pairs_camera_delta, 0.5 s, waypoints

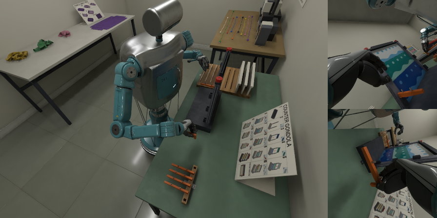R 161 141 835, 57 65 50, 40 -76 51, 5, tips 15 37 124, 24 58 125, 6 57 125. L 329 -316 1169, 26 95 -20, -9 23 97, 19, tips 15 -30 124, 23 -63 125, 6 -64 125. Base. Camera 1600, -5 -67 -74

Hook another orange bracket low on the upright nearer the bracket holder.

R: position x=+47 y=-114 z=+101 rotation rx=+7.2 ry=+2.2 rz=-2.9 grip=-5 thumb thumb_x=+2 thumb_y=+16 thumb_z=-6 index index_x=-1 index_y=-7 index_z=-3 middle middle_x=-1 middle_y=-9 middle_z=-4 | L: grip=+1 thumb thumb_x=+0 thumb_y=+0 thumb_z=+0 middle middle_x=+0 middle_y=+1 middle_z=+0 | base forward=+0 left=+0 turn_left=+0.0
